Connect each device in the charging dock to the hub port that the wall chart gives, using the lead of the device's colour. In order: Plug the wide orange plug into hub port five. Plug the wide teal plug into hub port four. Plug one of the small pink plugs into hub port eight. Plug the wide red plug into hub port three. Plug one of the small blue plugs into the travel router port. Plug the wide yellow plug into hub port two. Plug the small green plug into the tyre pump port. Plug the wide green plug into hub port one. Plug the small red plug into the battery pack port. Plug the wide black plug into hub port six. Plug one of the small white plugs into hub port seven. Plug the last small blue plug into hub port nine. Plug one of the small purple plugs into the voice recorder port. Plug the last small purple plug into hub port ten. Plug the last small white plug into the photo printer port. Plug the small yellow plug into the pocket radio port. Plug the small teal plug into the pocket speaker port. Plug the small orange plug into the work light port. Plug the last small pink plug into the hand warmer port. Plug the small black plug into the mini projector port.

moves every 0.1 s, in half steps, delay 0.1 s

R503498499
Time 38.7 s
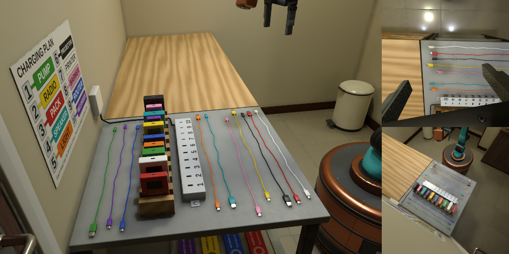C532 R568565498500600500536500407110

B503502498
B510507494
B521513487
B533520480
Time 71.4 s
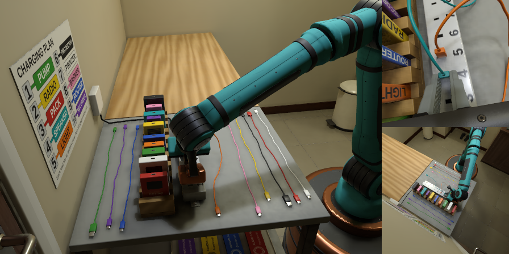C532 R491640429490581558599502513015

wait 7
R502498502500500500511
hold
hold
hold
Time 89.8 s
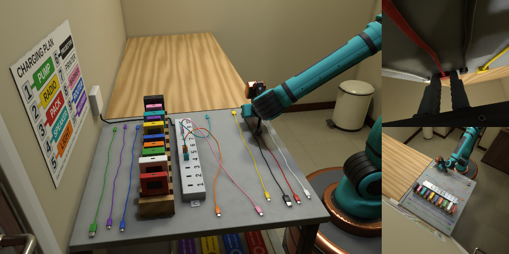C532 R553649509491559581401500489015

R488436479500486484500
R475418459500476468500
R462406440500464454500
R450406425500454441500
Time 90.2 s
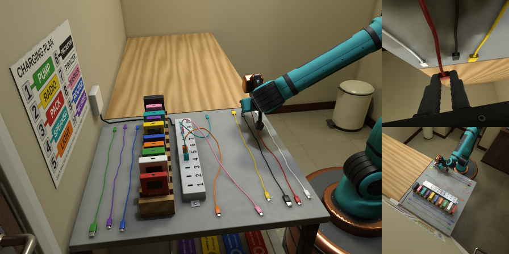C532 R550638504491560579403514479015

R443412414498446432500
R441428410500442429500
R439442406499440429500
R439456406500438428500
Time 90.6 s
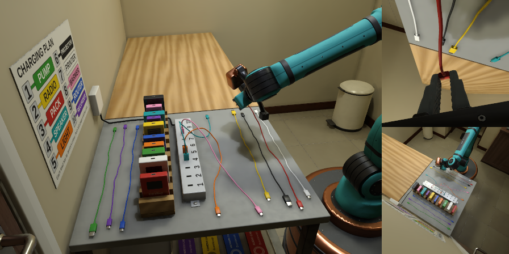C532 R542627492491563577421542456015

R438464407498438428500
R437470406498436429500
R437472405497436431500
R437472405498434432500
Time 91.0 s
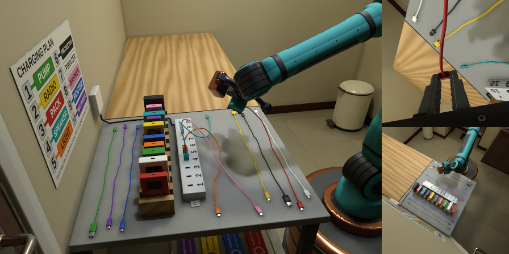C532 R531621476491568573467567434015

R438472406498434434500
R438472406499432434500
R437474407499432434500
R438474406500430434500
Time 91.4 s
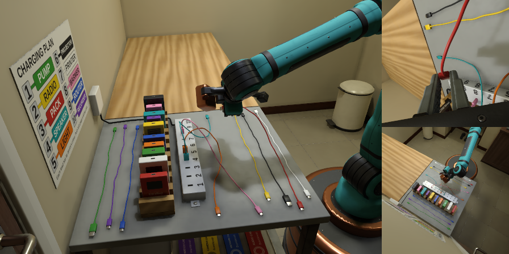C532 R522617463490571570511570430015

R437472406500430436500
R437472406500430436500
R438472406500428440500
R436474407499428439500
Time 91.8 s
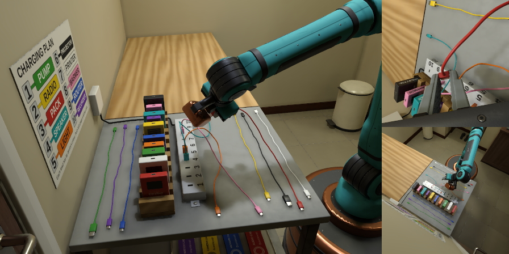C532 R511612446490575566564555446015

R437476406500426440500
R437480408500426441500
R438486408501426442500
R443498414500430445500
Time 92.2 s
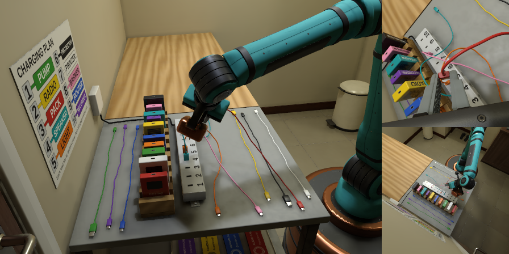C532 R501609431490578562593529479015

R449514421499436451500
R460542438499448462500
R471568457499462474500
R483592477
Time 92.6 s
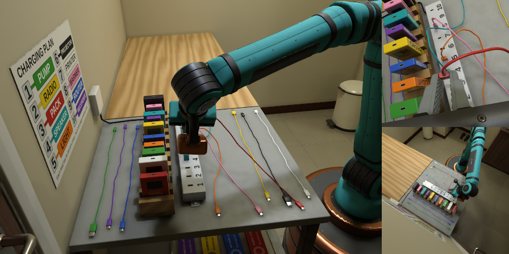C532 R493614420490581558599506509015

R493602489499490494500
R500596498
R502580500
R502556502
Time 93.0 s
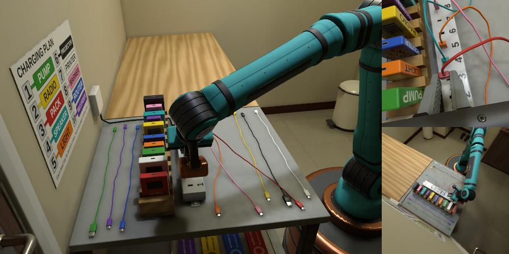C532 R492629419490581558599503513015

R502536502
R502518502500500500500
hold
hold
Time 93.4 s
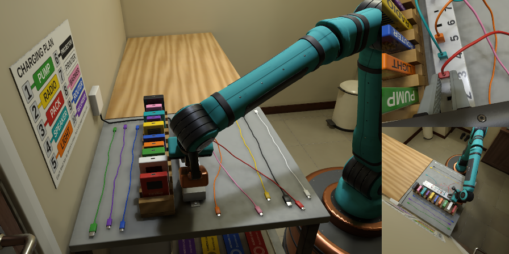C532 R492634419490581558599503513015

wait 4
R501496504
hold
hold
R501500504
R503504504
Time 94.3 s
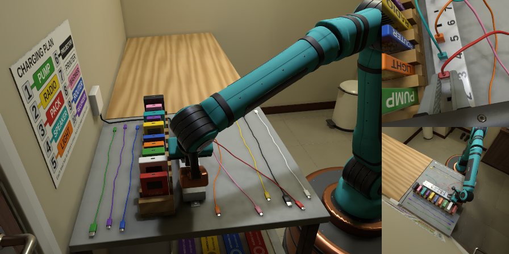C532 R492634419490581558599503513015

R503508504
R503510504
R502510502
R502512502
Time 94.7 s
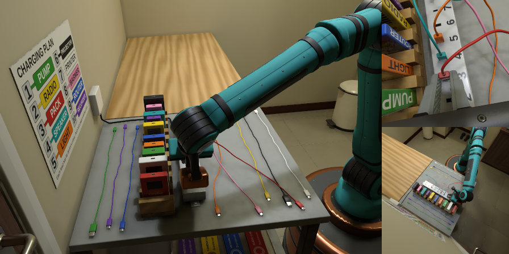C532 R493636419490581558599503513015

R502512502
R502512502
R501514504
R501514504
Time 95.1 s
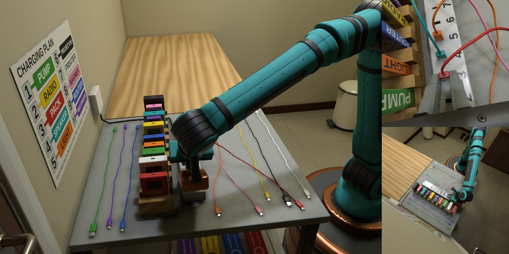C532 R492638419489581558599503513015

R501516504
R501518504
R501518504
R501518504
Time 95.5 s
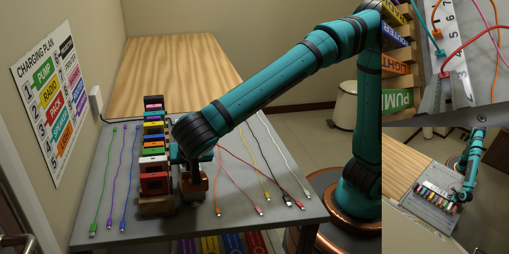C532 R492639419489581558599504513015

R501514504
R502510502
R502506502
hold
hold
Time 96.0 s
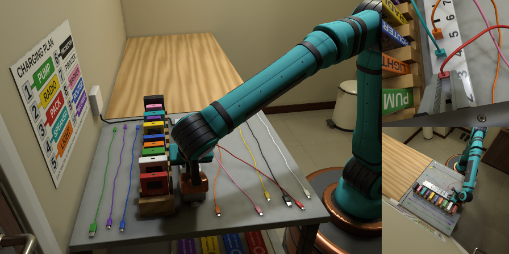C532 R492639419490581558599503513015

hold
R502504502496498497500
R502502502
R502504502
R502506502496500499500
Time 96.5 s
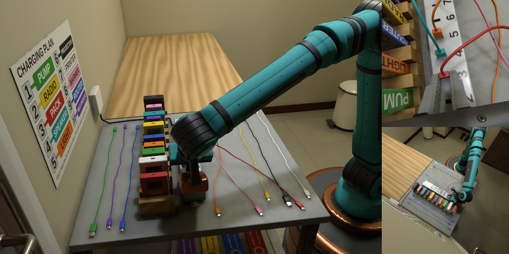C532 R492639419490581558599503513015

R502510502
R502514502
R502518502
R502520502
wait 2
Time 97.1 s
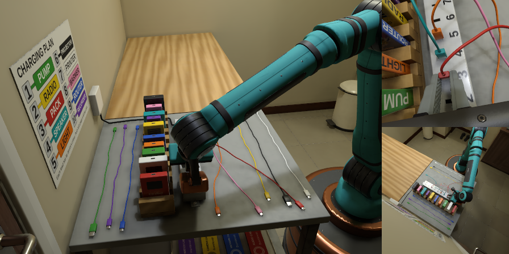C532 R492640419489581558599503513015

R502508502
R504504503
R504502503
hold
hold
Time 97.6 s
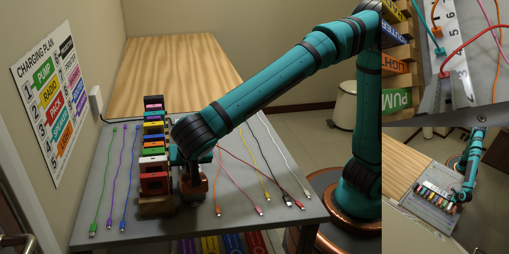C532 R492640419490581557599503514015

R502496502500500500500
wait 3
R502498502500500500511
hold
hold
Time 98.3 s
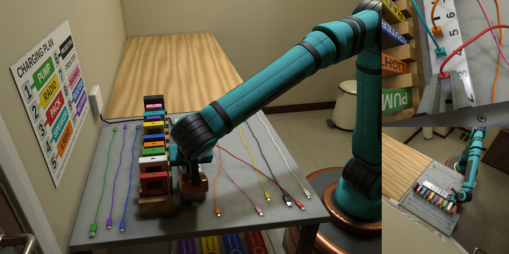C532 R492640419490581557599503514026

hold
R502496500
R503492496
R505484491498500500500
R507464481
R508442473
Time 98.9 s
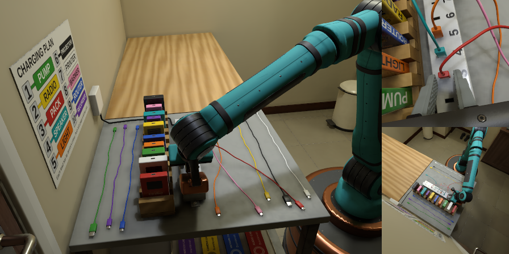C532 R492639418490582557599503514026

R504412468498500500500
R500392470494500497495
R486388470483498494500
R470398469467498487500
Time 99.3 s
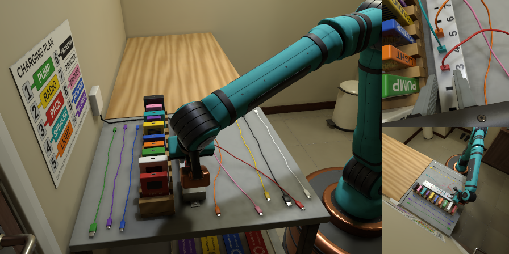C532 R493629414490582556599502514023

R449428460448494481500
R430454451433492476500
R418478441419490474500
R411490437413490472500
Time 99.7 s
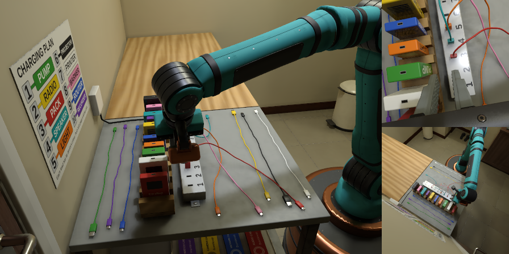C532 R485615407498595532598496517021

R410494435409490473500
R409496435408490473500
R408502434407490477500
R409512436407490477500
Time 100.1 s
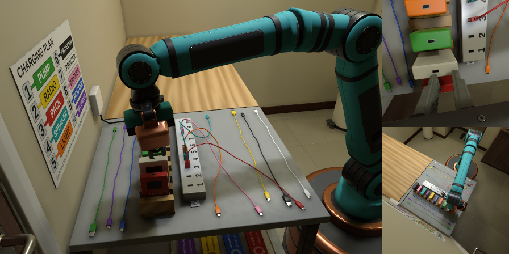C532 R471615396513598485596491525021

R411534438410490479500
R417556443413492482500
R426584450423494485500
R438602459434496487500
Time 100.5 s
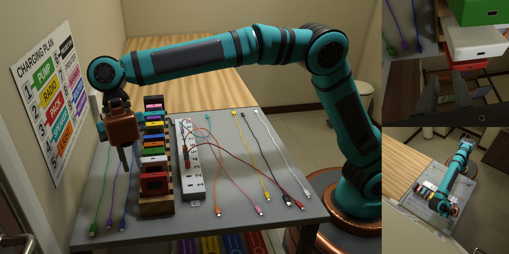C532 R457620387525579444594495534021

R454606468450498490500
R470598478466500494500
R484572487480500497500
R493548495
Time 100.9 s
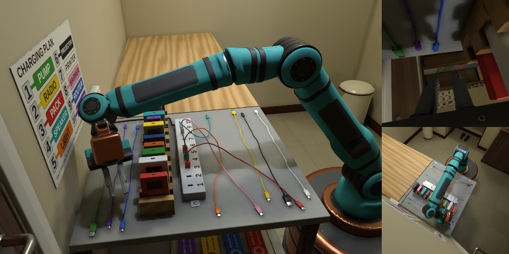C532 R450636382529560426593499536021

R498524499
R502510501
hold
hold
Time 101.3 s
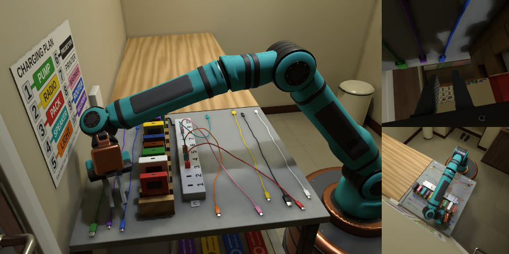C532 R449641381530558424593500536021

hold
hold
R504502495
R506508485
R510518474
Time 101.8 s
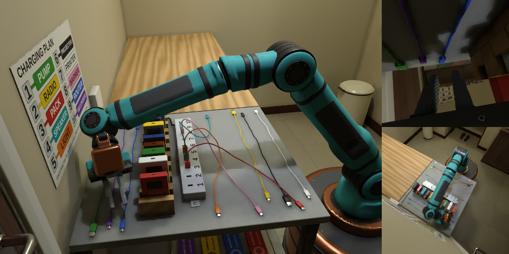C532 R449641381530558424593500536021

R514528465
R513534466
R510534474
R508528486
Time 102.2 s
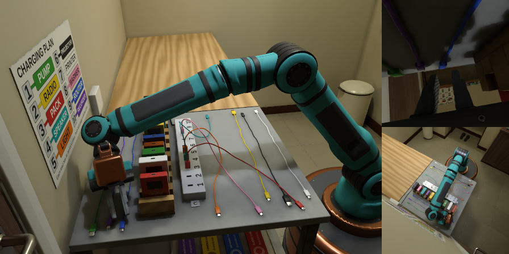C532 R451646375530558424593500536021

R505520493
hold
hold
R502500501
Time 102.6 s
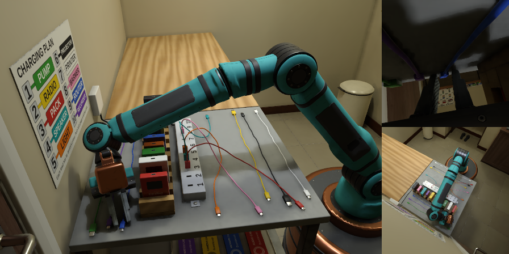C532 R451649374530558424593500536021

R502498501502500501479
hold
hold
R502498501500500500500
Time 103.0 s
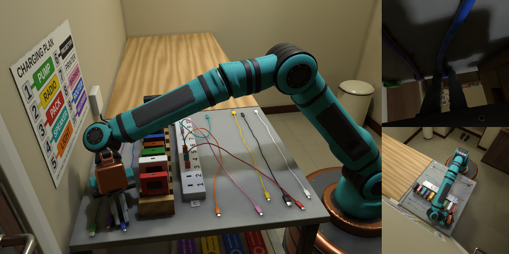C532 R451649374529558424593500536011

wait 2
R502490501
R502480501
R501456503
R502430505504500501500
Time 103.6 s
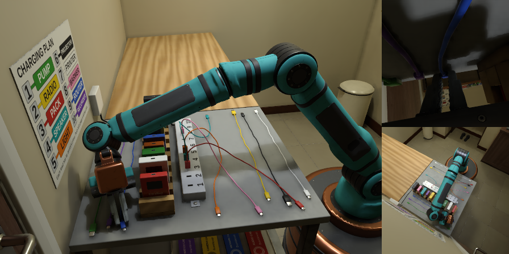C532 R451647374530558424593500536011

R505402515512500502500
R510384530524502505500
R519376550540502507500
R524380571557504509500
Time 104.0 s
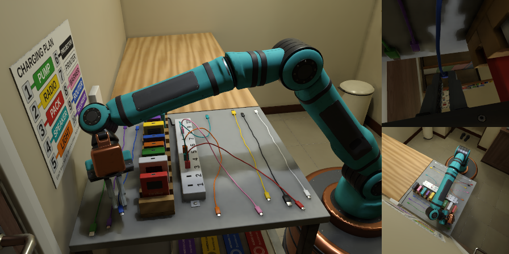C532 R452632378528566430593498536011

R528390590572506512500
R531402601582508516500
R533418610587508519500
R533432613590510520500
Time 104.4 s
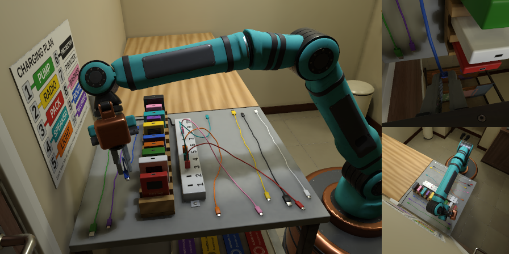C532 R456618390522587456595492531011

R532450617590510522500
R533462616591510523500
R534472616591510524500
R532474616589510525500
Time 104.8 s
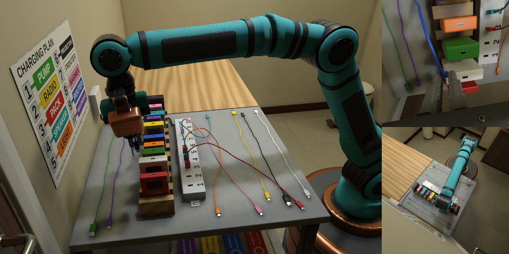C532 R462610410509599506597490520011

R532480611585510526500
R528486603579508526500
R523504583565506522500
R520522561550504517500
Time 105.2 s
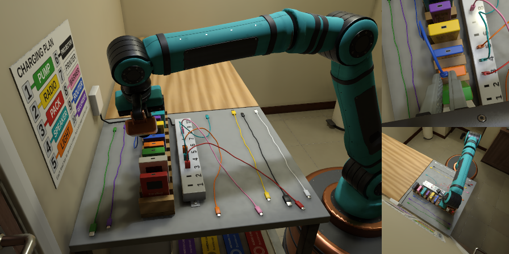C532 R466607426497589546599497512011

R513538538531502510500
R508546521
R505540509508500503500
R502530504
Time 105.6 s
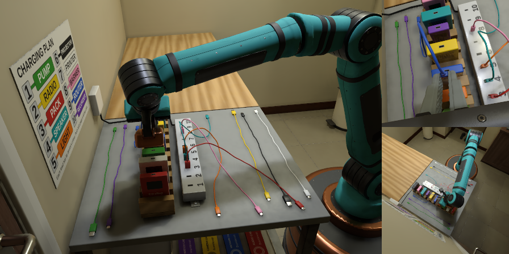C532 R467614431494581558599500511011

hold
R502506502
hold
hold
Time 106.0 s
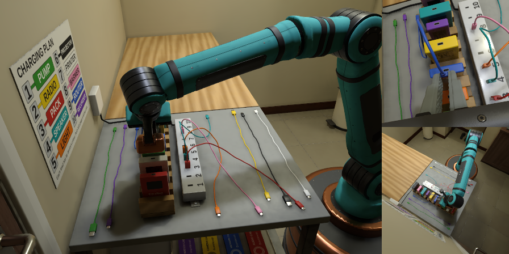C532 R467616431493581559599500511011

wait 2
R501498506
R501498510
R500500514
R500500516
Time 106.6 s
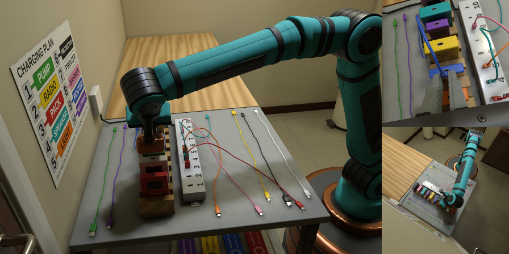C532 R467616432493581559599500511011

R500502516
R500502514
R503504510
R503508506
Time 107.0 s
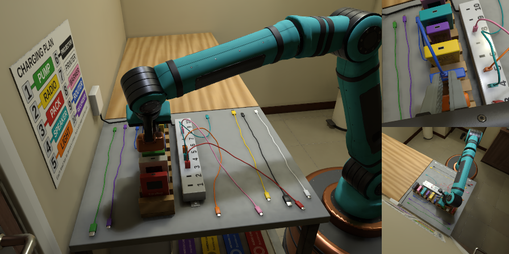C532 R467617434493581559599500511011

R502510504
R502512502
R502514502
R502514502
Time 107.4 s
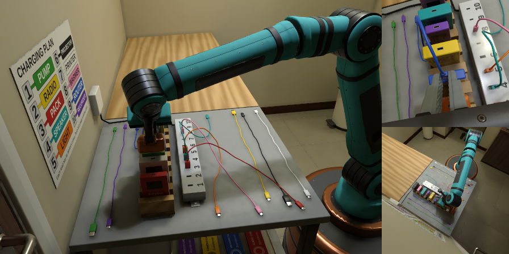C532 R467619434493581559599500511011

R502516502
R502518502
R502518504
hold
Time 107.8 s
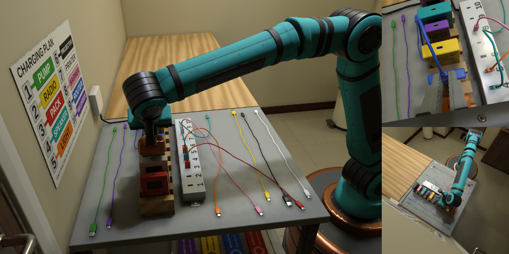C532 R467620434493580559599501511011

R502508502
R502502500
R502500500
hold
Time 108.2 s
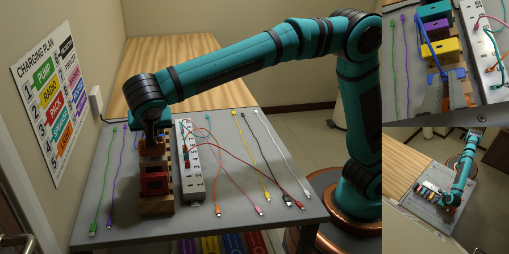C532 R467621434493580559599500511011

hold
R502498502500500500500
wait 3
R502498500500500500511
hold
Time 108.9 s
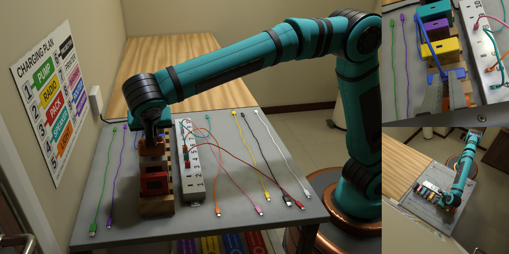C532 R467621434493580559599500511012

hold
R502496502
hold
R502492498
R503486492498500500500
R504468482
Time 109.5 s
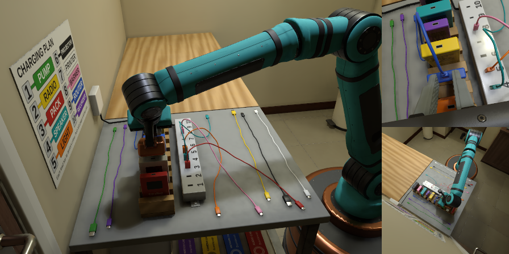C532 R467620434494580559599500511022

R507448475498502502500
R512430479499510506500
R523418491500520514503
R536426518502534524500
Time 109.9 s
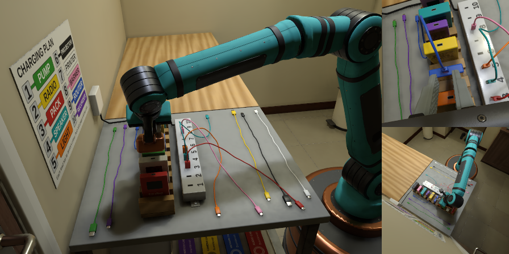C532 R468613430494581558600501509023

R551442542503548536500
R562470564503560546500
R569494576502568554500
R572514580503572558500
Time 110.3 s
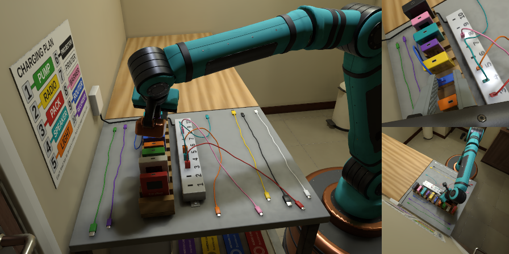C532 R476605436494579561597520484025

R575524580503572561500
R575530581504572562500
R577532582502570563500
R576532580502570562500
